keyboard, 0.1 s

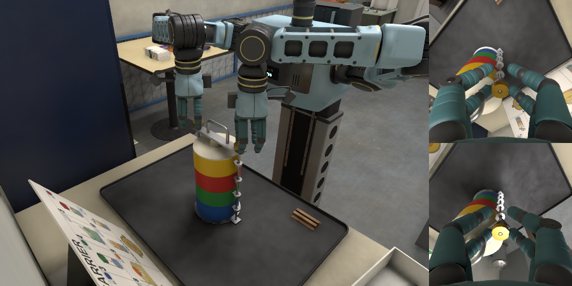R -60 372 674, 1 100 0, -4 0 100, 18, tips 19 -18 130, 19 17 130, -19 19 131, -19 -20 131. L 75 372 570, 0 100 0, 4 0 -100, 18, tips 19 17 130, 19 -17 130, -19 -20 131, -19 19 131. Base. Camera 629, 0 55 84, 100 0 0

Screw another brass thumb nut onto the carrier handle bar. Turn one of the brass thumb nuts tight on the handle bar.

R> d2 w4 e13 x18 thumb 0 5 -3 index 0 -6 -5 middle 0 -7 -5 ring 0 7 -5 L> a2 s4 e13 x18 thumb 0 -4 -2 index 0 5 -3 middle 0 5 -3 ring 0 -5 -3
